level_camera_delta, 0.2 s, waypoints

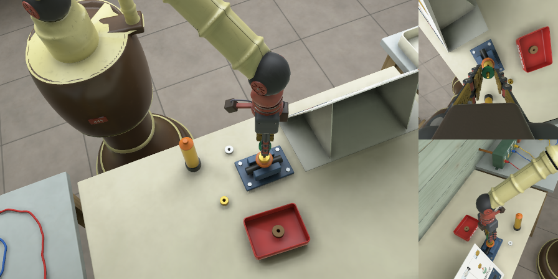R 52 836 454, 0 100 0, -8 0 -100, 31. Camera 995, -10 87 49, 99 11 0

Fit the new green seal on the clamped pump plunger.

R500500500500500500513
